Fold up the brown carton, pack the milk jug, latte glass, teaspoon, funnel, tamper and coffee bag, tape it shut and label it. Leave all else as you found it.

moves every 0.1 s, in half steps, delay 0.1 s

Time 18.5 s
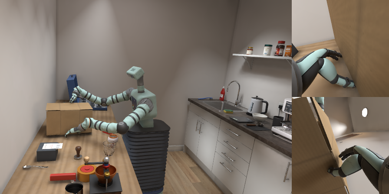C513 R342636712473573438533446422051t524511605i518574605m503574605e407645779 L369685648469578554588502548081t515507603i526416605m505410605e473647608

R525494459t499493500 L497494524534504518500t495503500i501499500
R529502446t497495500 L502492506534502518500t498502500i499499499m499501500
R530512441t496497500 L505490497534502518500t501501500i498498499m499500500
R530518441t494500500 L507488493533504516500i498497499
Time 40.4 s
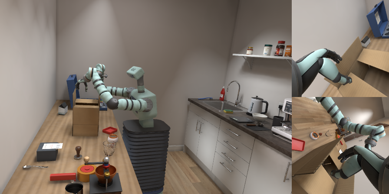C513 R399595709473595486525493404036t513515604i517565605m503563605e401612781 L379593667495595530598511482057t512495605i518426606m504426605e451604620

R559492484503500515500t500504500i500495500m500496500e499482481 L460498513504466492500
R559494484503502515500t500504500i500495500m500496500e500476483 L459498514504464492500
R555498484501502516500t500504500i500494500m500496500e500482483 L463504513504464492500
R549510486501500516500t500504500i500494500m500496500 L473514514504466492500
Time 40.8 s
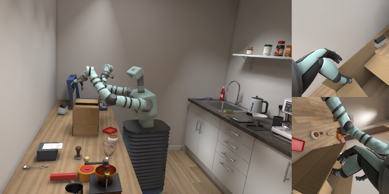C513 R413594705459590488524498403025t513520605i517558606m503557605e401605777 L368594670493594533599503513057t512495605i518426606m504426605e447597630

R533532487502500511500t499504500i500494500m500496500 L485534513504476495500
R510558490501500504500t499504500i500494500m500496500 L498556508502490499500
R486556490500500500500t500504500i500494500m500496500 L513552505499498498500
R463524489501500494500t500504500i500494500m500495500e499548488 L523522506499502496500
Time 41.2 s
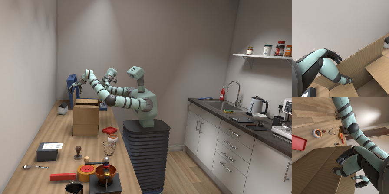C513 R416603703454588488524500403016t513524605i517551606m503553605e400609776 L366603672492594533597500524057t512495605i518426606m504426605e446601630

R450502488502500492500t500505500i500494500m500495500 L532498507503504491500
R449502486503500491500t500505500i500494500m500495500 L537492508504506485500
R449508486502500489500t500505500i500495500m500496501 L539496507504508481500
R449516486502500489500t500505500i500496499m500498502 L540504509506510474500
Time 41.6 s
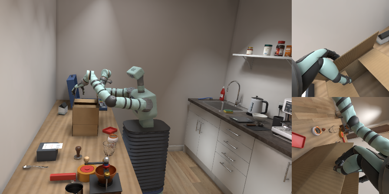C513 R404606700462592490525500403000t513530605i517544606m504542603e400617773 L374604674503593535597489520061t512495605i518422605m503422605e448601627

R453526488504500488500t500505500m500500503e504536481 L541512511507510471500i500504500m500505500
R459536489504500485500t500505500 L540522512506510474500i500505500m500507499
R464542490503502486500t500506498i500496499m500503502 L537532511505508482500i500505500e500522493
R471542493504502488500t501510496i500493497m500501500 L534542511501502494500i500502500m500507500
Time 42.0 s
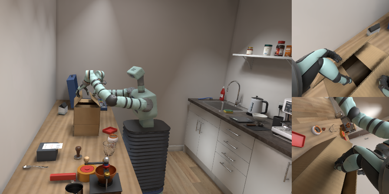C513 R396612697470595493525500403000t513533605i517543606m504539603e401622771 L382607675520590539595473514058t512496605i518426605m504423604e448600626

R481538496502500489500t500505498i500496499m500502501 L531546510497496509500i500499500
R491530497502500492500t502518492i498488494m500496498 L527548511494492523500m499506501
R496524498503500493500t504531482i497479488m500491495 L521546510493488529500m499506501
R499520498t506537474i495475484m501488493 L517542508493488532500m499506501
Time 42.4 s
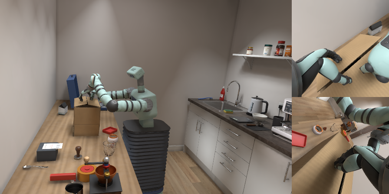C513 R393620696479598495524500403000t512539603i520538604m504540603e402628770 L387618678504593535597489520057t512496605i518426605m504425605e452611618

R498514501501500497500t506534477i495479487 L512532507495492525500
R498508501t506531478i496479486 L506516505500496510500
Lt501501499i500501500m499502500
Lt501497500i500504500m499502500
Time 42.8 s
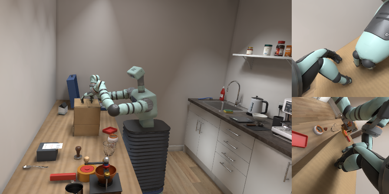C513 R392622696480598495525500403000t511542602i518536603m503540603e402629770 L388621678491594533597501524057t512496605i518426605m504427605e454616616

Lt501492500i500507500
R499476503 L500484500t501479499i499515499m500509500e495496506
R498436508t507528481i497481488m501490494 L502442496t502465493i499522496m500515498e491468511
R497406517t504521486i499486492m501493496 L505412487t503465490i499521495m500516498
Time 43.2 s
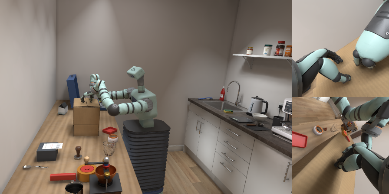C513 R392616697480598495524500403000t511542602i518536603m503540603e401624770 L388616678492594533597500524029t514479604i517442604m504433604e454612617

R496400529t503515491i500491495m500495498e493422507 L512402475t501482494i500508498m500508499
R496404539t501508495i501495498m499498500e497430514 L518410463t499504501i500495502m500499501
R490408546t501500499i503501501m499501502e502430521 L522422451t498525506i501484504m499494502
R492430537t500496500i504503502m500502502e504446517 L527444440499504498500t498529506i501481503m499490502
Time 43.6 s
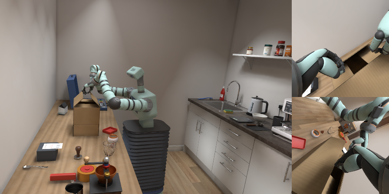C513 R389595705480598495525500403000t511541601i520537604m502541604e401606774 L392597669492594534597500524016t514470601i517444604m504438604e457600614

R497470517 L521476459t499521503
Lm500495500
R500498500 Li500498500
hold
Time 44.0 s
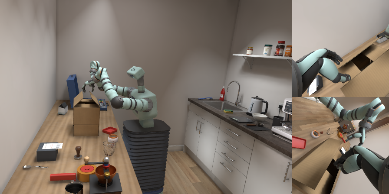C513 R389591706480598495525500403000t511539601i520538604m502541605e401603775 L394594664493594533597499522047t513490604i518430605m503431605e460599612

R504498502i501503501
hold
Rt498498500
hold
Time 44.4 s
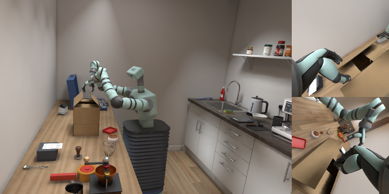C513 R389591707480598495524500403000t511539601i520539604m502541605e401603775 L394594664493594533597499522048t513491604i518430605m503431605e460599612

L503498498
L510498486501504497500
R501498502 L516496477501506497500
R502498499i502503501 L517496471501506497500
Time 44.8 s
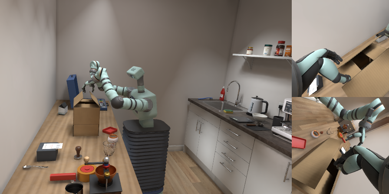C513 R389591707480598495525500403000t511538601i520539604m502541605e401603775 L395594662495594533598498521048t513491604i518430605m503431605e461599611

R502500499t498498500 L521504466501508497500
L533522449499512496500
Ri501502501 L543538432501516494500e546546457
R503496501 L545552428501516494500e551558458
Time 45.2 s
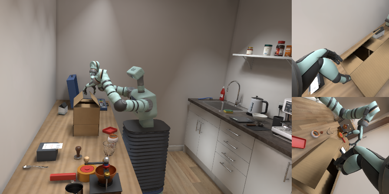C513 R388592707480598495525500403000t510537601i521540605m502542606e401604775 L402599650501594534599495511048t513491604i518430605m503431605e470605602

Ri499501500m500499499 L543560429499514496500e554560463
Rt499509497i498494498m501496498 L541560433499514498500
Rt501523488i496484492m501491494 L542562437497512499500
Rt502523488i497484492 L542564437496510501500
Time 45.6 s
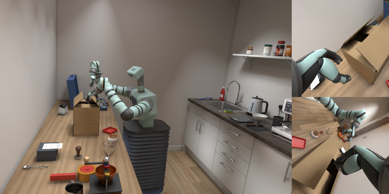C513 R388592706480598495525500403000t510541600i519537604m501542605e401604775 L412614635505594534600494501048t513491604i518430605m503431605e484618594

Rt500513493i499492496m502493496 L542562435495510503500e561558483
Rt499503498i503499499m502495498 L542562435493510505500e558560489
Rt499494502i504505502m502497499 L541562436492508503500e554556494
Rt498493503i505506503m502497499 L542562437489506502500e555554499
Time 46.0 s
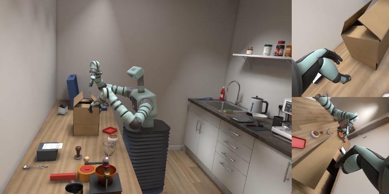C513 R388592706480598495525500403000t509544599i517535602m501544606e401604775 L420626622504595530600497495048t513491604i518430605m503431605e496628592

L542562437486506505500e554554504
L542562437485506506500e550556509
L542562437483504504500e546556514
L542562437481504504500e541554518
